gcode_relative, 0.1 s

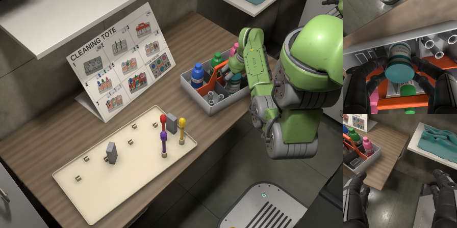R 326 -489 259, 73 15 -67, 36 -92 18, 126, tips 18 -74 147, 18 74 147, -18 74 147, -18 -74 147. L 434 -123 100, 21 -11 -97, 45 89 0, 45, tips 19 30 146, 18 -31 146, -18 -33 147, -18 32 147. Base. Camera -79 778 1204, 41 -43 -80, -73 -68 -1

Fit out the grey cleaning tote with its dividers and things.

T2 G91 G1 X0.0 Y0.0 Z0.0 A0.0 B0.0 C0.0 S59.8
T2 M100 (middle) 0.0 2.0 0.0
